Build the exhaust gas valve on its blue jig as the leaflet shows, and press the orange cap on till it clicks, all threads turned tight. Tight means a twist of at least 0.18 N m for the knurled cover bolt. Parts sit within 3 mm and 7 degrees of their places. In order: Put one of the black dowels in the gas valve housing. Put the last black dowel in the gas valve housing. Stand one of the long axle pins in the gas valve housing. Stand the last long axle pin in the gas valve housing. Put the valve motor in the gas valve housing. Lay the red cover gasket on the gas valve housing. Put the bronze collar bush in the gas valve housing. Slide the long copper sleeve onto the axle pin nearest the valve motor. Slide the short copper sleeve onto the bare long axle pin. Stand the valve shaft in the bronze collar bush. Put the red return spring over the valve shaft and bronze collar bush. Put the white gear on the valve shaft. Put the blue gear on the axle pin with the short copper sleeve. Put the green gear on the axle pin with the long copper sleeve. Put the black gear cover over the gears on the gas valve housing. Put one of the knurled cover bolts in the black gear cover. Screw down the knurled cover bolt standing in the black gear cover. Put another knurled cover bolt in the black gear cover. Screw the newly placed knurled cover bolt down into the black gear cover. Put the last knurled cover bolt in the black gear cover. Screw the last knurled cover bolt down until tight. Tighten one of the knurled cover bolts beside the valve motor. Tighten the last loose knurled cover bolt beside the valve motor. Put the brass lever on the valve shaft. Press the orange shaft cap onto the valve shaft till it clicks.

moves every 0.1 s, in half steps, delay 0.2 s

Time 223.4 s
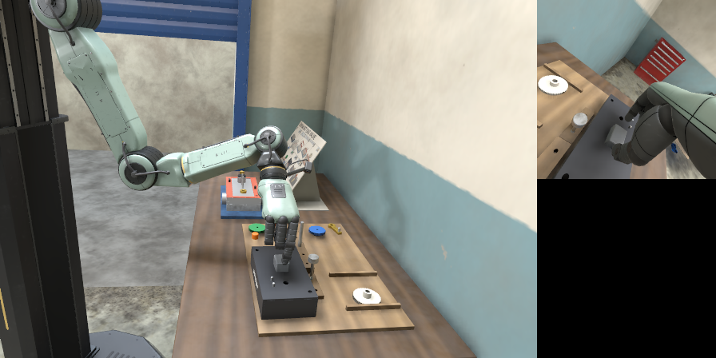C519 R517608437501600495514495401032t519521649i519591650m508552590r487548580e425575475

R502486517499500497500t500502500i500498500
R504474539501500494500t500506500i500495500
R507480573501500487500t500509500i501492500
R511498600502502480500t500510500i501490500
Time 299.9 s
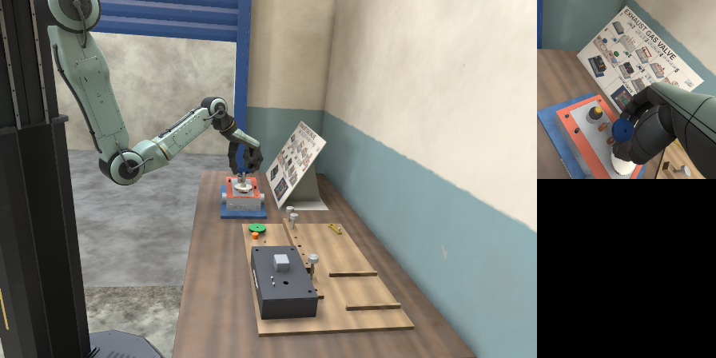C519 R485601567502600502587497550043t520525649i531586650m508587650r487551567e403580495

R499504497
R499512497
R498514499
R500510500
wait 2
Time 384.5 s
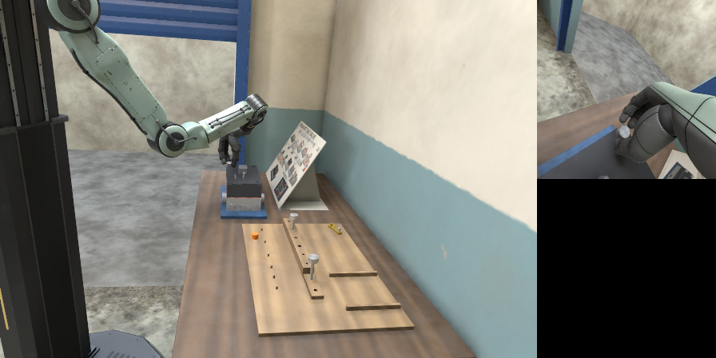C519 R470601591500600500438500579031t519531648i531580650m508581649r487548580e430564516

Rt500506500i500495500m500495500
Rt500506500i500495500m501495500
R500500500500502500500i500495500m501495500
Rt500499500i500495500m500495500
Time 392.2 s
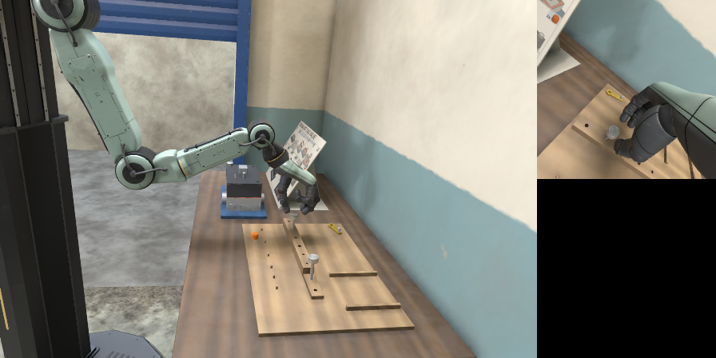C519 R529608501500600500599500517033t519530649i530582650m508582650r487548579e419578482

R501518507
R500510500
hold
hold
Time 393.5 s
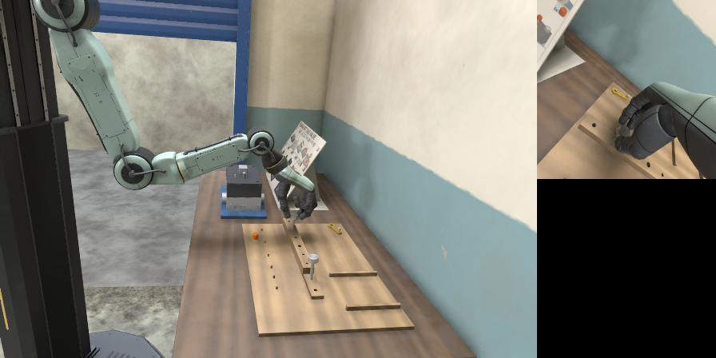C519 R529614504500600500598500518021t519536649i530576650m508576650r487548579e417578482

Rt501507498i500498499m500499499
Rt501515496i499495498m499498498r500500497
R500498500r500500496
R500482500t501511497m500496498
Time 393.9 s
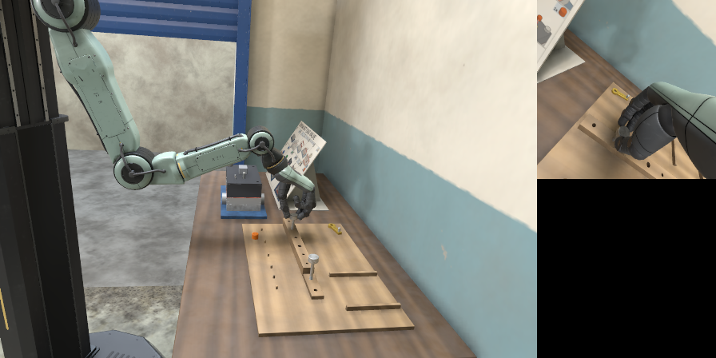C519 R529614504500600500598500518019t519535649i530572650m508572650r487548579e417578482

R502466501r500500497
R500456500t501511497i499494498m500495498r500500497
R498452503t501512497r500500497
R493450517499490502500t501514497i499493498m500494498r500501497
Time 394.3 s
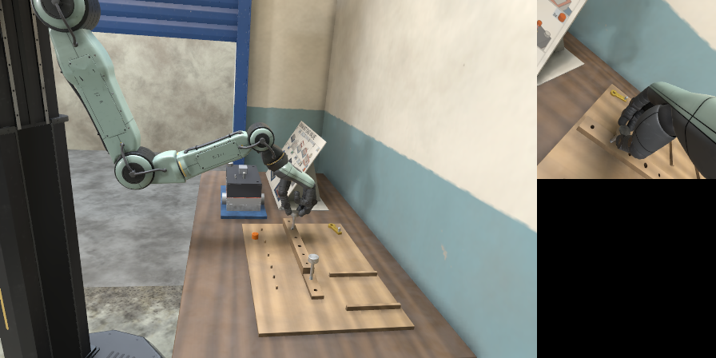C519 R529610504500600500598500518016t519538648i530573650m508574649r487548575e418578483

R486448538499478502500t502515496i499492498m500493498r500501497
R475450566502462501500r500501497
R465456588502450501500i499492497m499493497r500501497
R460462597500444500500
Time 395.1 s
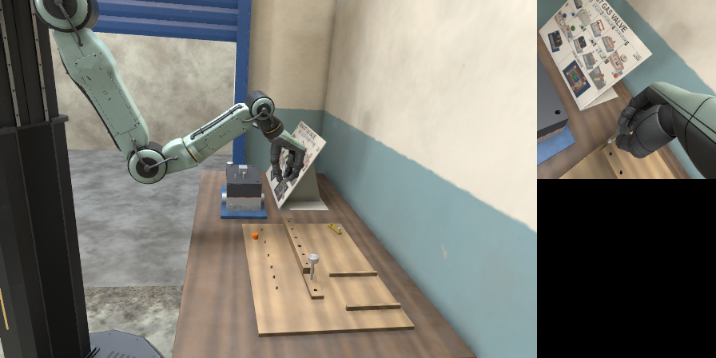C519 R519591529501600499579500562015t520538648i531572650m508573649r487550568e425575488

R461472599502442501500
R461472599502442501500
R460472601501442503500
R460474601501442503500
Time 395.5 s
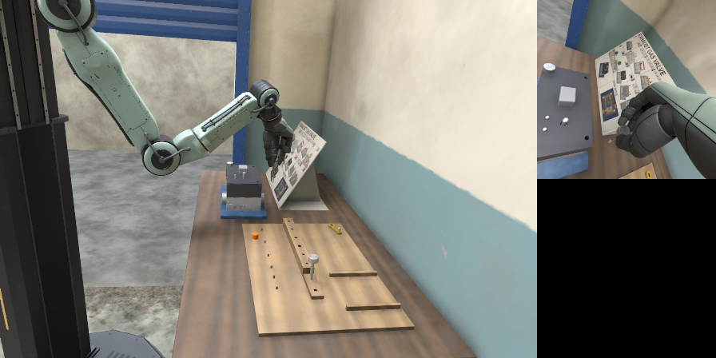C519 R511585550501600499545500589015t520538648i531572649m508573649r487552567e432570495

R460476601502442501500
R460484601502442501500
R462490598502444501500
R466504586502452501500
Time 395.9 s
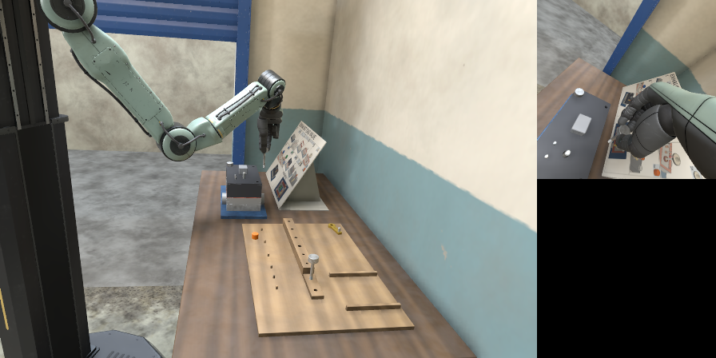C519 R502579572501600499502501600015t520538648i531572649m508573649r487552567e440563507

R472520571502460501500
R482532545502474501500
R492532518502488501500
R498522503t500515495
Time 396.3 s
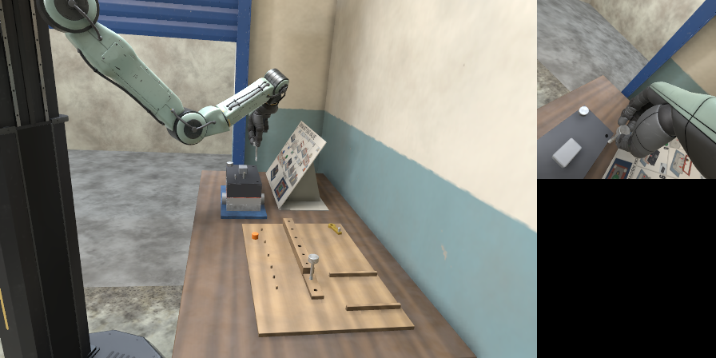C519 R495580591500600499466501594015t520538648i531572649m508573649r487552567e444554519

hold
hold
hold
R499502497503500504500
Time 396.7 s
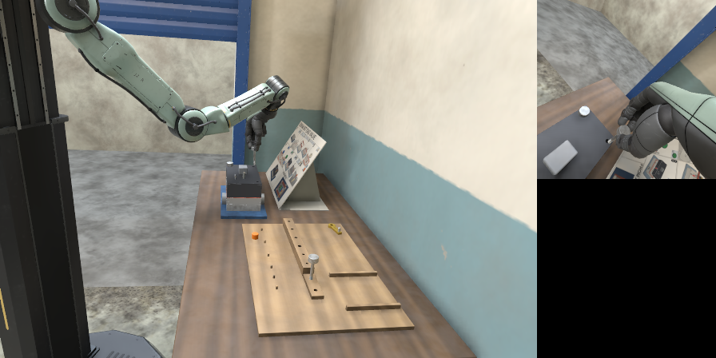C519 R494585594500600500461500592015t519538648i531572649m508573649r487552567e444553520

R500506496506500506500
R500508496506500506500
R499508497
R498510499501500503500
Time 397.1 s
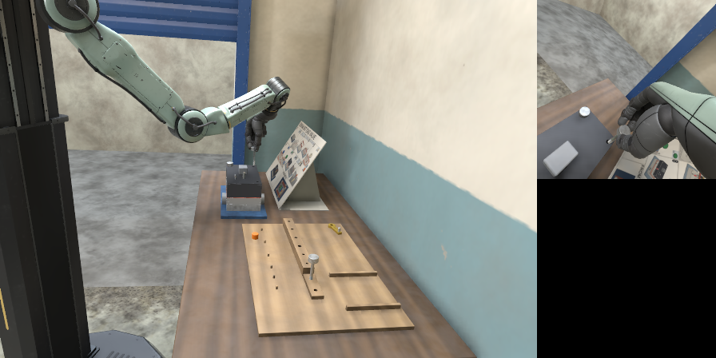C519 R494585594498600502461497592015t519539648i531572649m508573649r487552567e444553519

R498510499
hold
hold
hold
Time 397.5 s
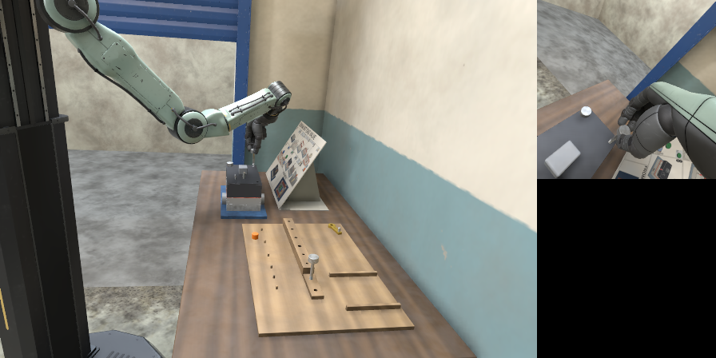C519 R493588593496600503461495592015t519539648i531572649m508573649r487552567e444554519

hold
R500512500
R500528500
R500534500
R500534500
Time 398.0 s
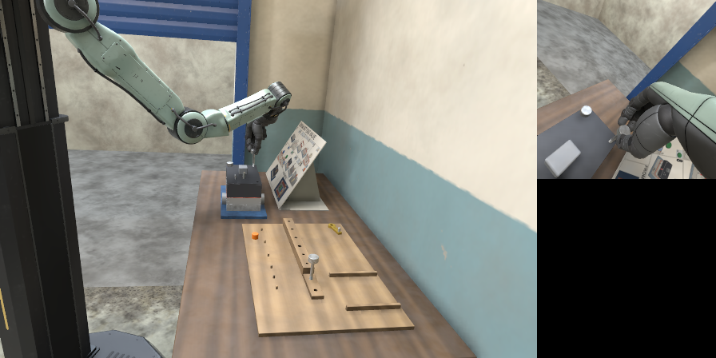C519 R493589593496600503461495592015t519539648i531572649m508573649r487552567e444554518

R500532500
R500532500
R501524498
R501516498
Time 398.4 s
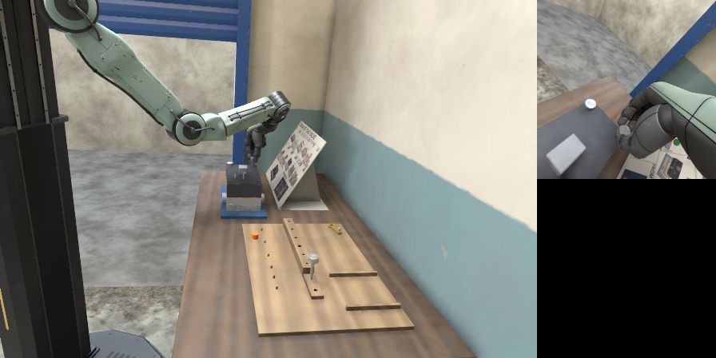C519 R493596593495600503461495592015t519539648i531572649m508573649r487552567e443555518

R500506500
hold
R498500499t502514496i498492498
hold
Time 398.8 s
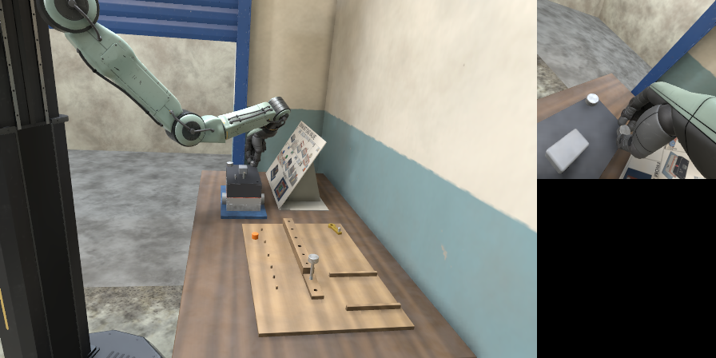C519 R494600593496600503461495592015t519539648i531572649m508574649r487552567e443556517

R498500499499500497500
R499500502496502495500
R500500504493510492500
R500500504494536494500
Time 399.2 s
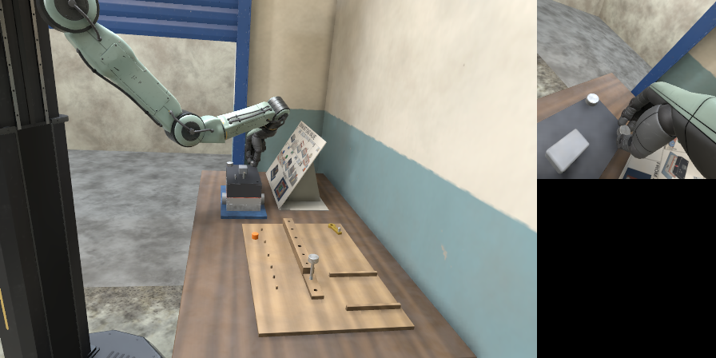C519 R494600594497600503461496592015t519538648i530572650m507574649r487552567e442556517

R501500503499564497500
R500500500501576498500
R500500500501576498500
R502502501500574500500
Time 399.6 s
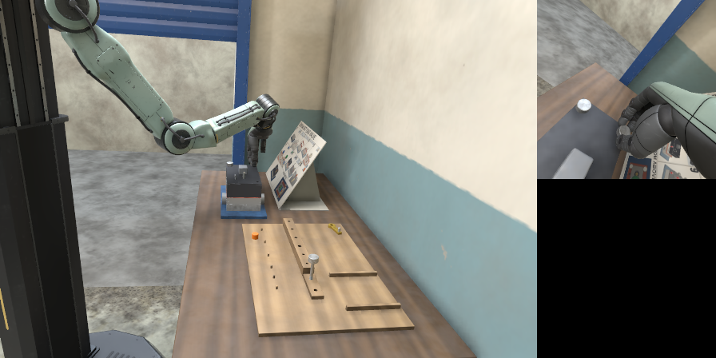C519 R494600594500600500493500600015t519538648i530571650m507573649r487552567e436562515

R502500501500572500500
R500500500498572499500
R500502500499570497500
R500500500499570497500
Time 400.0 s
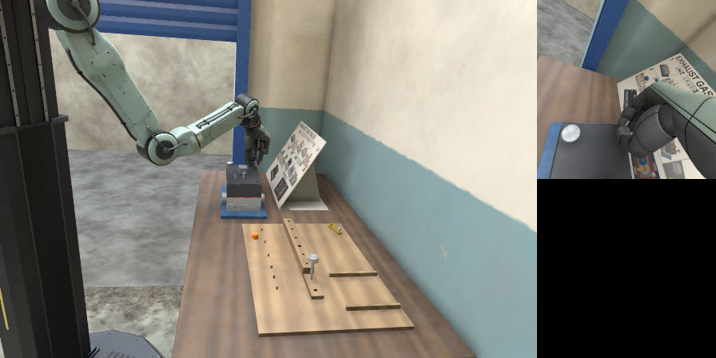C519 R493600594499600500548500588015t519538648i530571650m507573649r487552567e424570511

R501500498498570499500
R501502498500568500500
R501500498500570500500
R501500498497572501500
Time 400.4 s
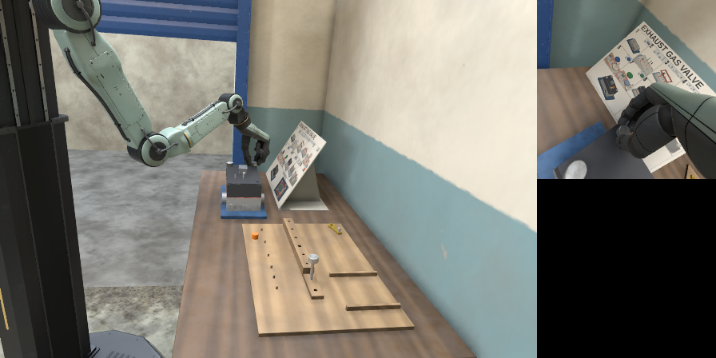C519 R494600594500600501586500551015t519538648i530571650m507573649r487552567e417572513

R500500500497572501500
R501500498498574499500
R499500497498576499500
R499502497497578501500
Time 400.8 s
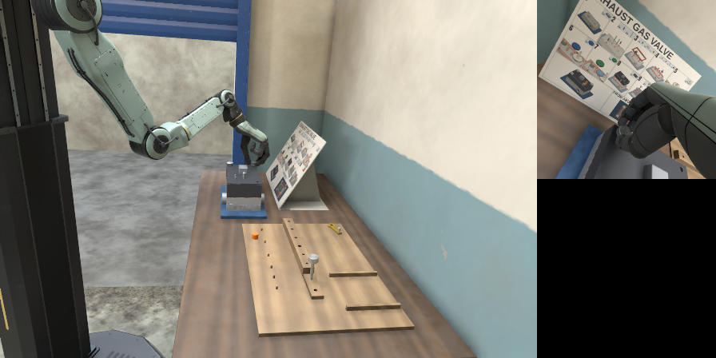C519 R494600594500600501600500499015t519538648i530571650m507573649r487552567e416569521

R499502497497578501500
R499500497499574502500
R499500497499570502500
R499500497499556502500
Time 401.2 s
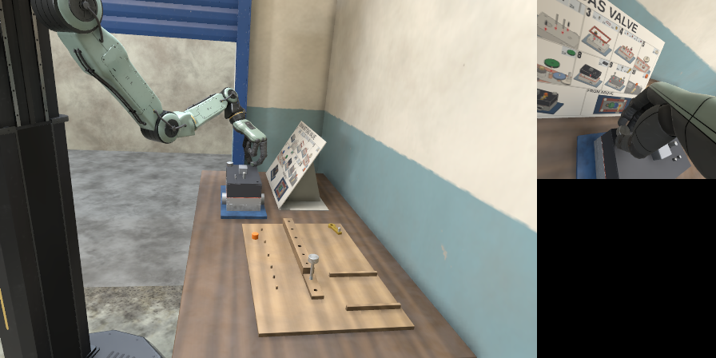C519 R494600594501600500582499443015t520538648i531571650m508573649r487552567e420559534

R499500497499528502500
hold
hold
hold
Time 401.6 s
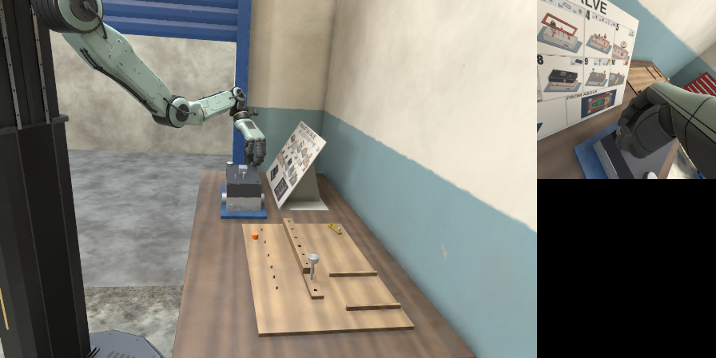C519 R494600594501600499560499420015t520537648i530571650m508572649r487552567e426548544

Rt500509498i499496499m500497499
R498500499502496501500t500501500i500499500m500499500
R498500499502494501500t500499500i500501500m500501500
R498502499502486501500
R498502499502464501500t500500499i500501500m500501500
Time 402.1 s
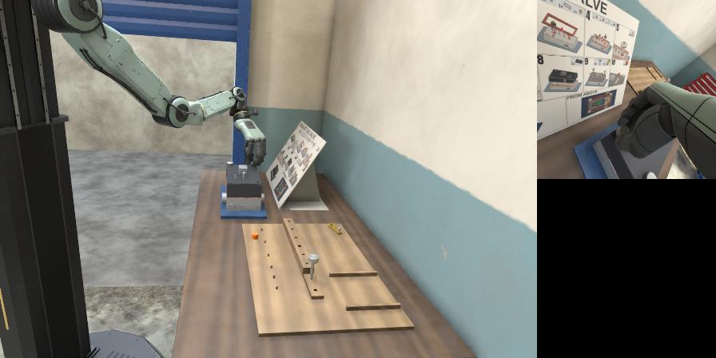C519 R494600594500600500561499420017t520536649i531572650m508573649r487552567e426548543

R497502501500442500500t500500499i500501500m500502500
R499500502500430500500t499496500i500504500m500505500
R500500500500424500500t499495500i500508499m500506500r500498505
R500500500503420499500t499497500r500496508
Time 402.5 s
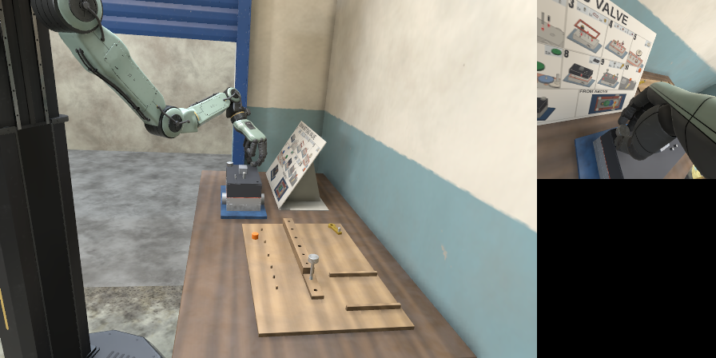C519 R494601594500600499582500443021t520535648i531575650m508575649r487552567e422556538

R500500500503420499500i500504500r500497508
R501498498501422498500i500500501r500499506
R500498500503422499500r500500504
R500498500502424501500i500499500m501501500r500500503
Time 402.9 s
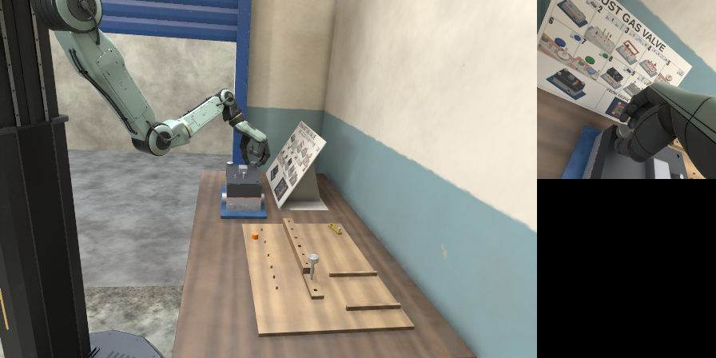C519 R494601594500600499600500498031t519531648i531582650m508580649r487548576e416567524

R502498501502426501500
R502498501503428499500m500501501
R502500501503430499500
R500498500502432501500
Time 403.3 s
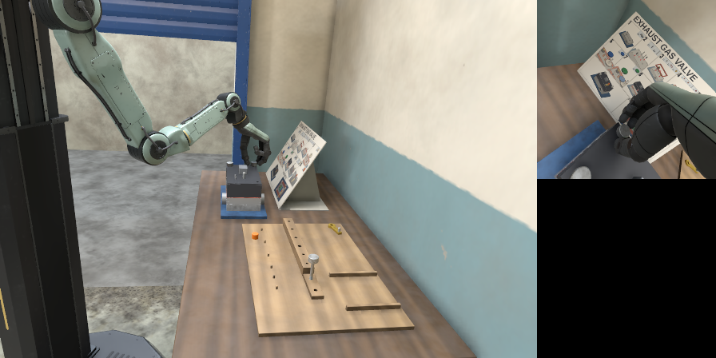C519 R494601594500600499585501552030t519531648i531580650m508581649r487548579e416571515

R502496501503430502500
R503498499503428502500
R503498499502428501500
R502496501502428501500
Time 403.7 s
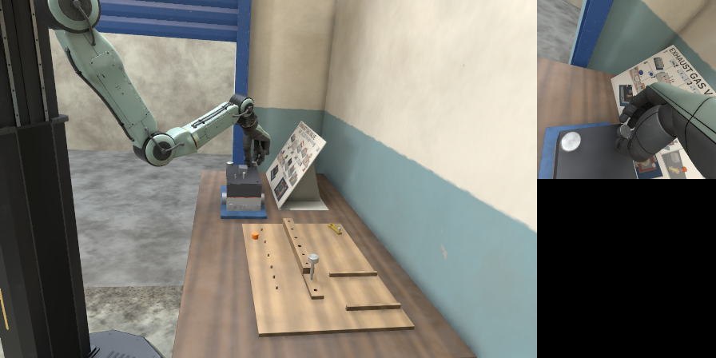C519 R493601594500600499547501588031t519531648i531580650m508581650r487548579e421571511

R502496501502426501500
R502498501502424501500
R502498501502422501500
R502496501502426501500
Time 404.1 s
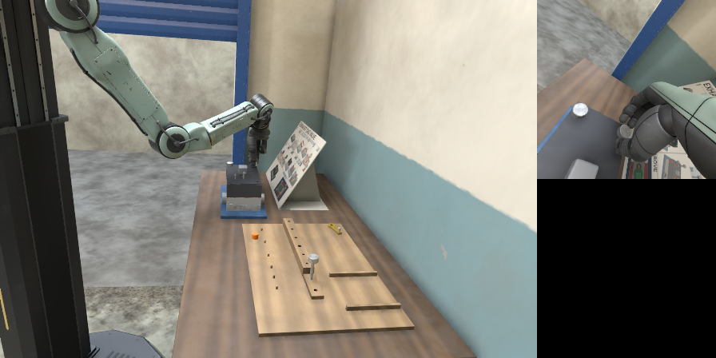C519 R493601594501600499493501600031t519531648i531580650m508581650r487548579e432565514

R502496501502456501500
R500496500501486503500
hold
hold
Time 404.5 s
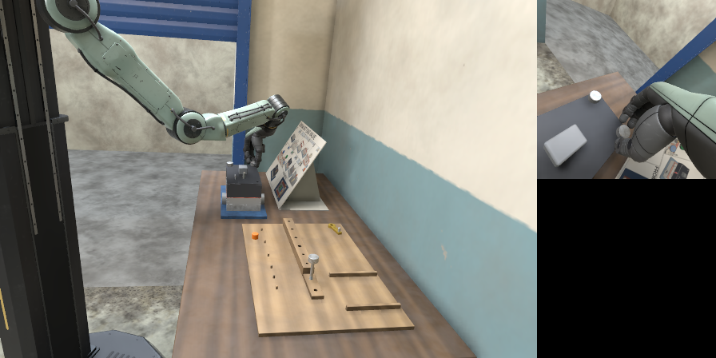C519 R494601594500600500453500588031t519531648i531580650m508581650r487548579e443554520

hold
hold
hold
R501502498
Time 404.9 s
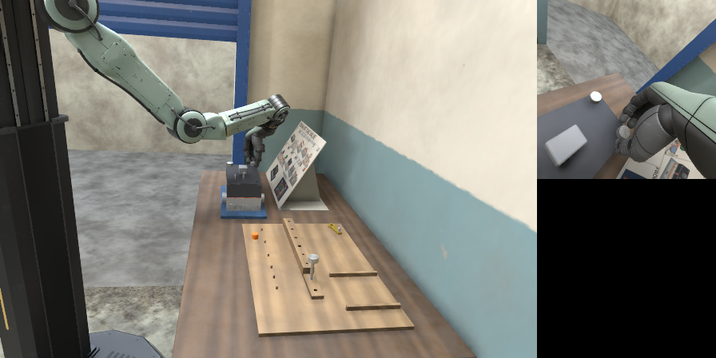C519 R494600594500600500453500588031t519531648i531580650m508581650r487548579e443554520

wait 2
Rt500499500m500499499
Rt500503500i500496500m500495499
R501498503t500504500i500495500m500495500
R499498502500502500500i500495500m500496500
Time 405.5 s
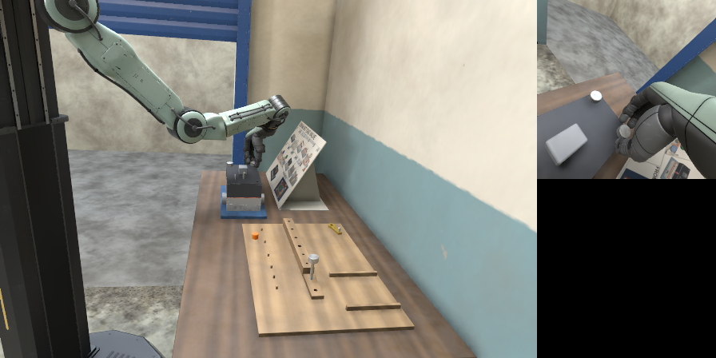C519 R494601594500600500453500588031t519531648i531580650m508581650r487548579e443554520

R500500500t500503500i500495500m500496500
R501502498500502500500t500503500i500495500m500495500
R500500500t500498500i500495500
R500500500501504498500t500499500i500499500m501500500
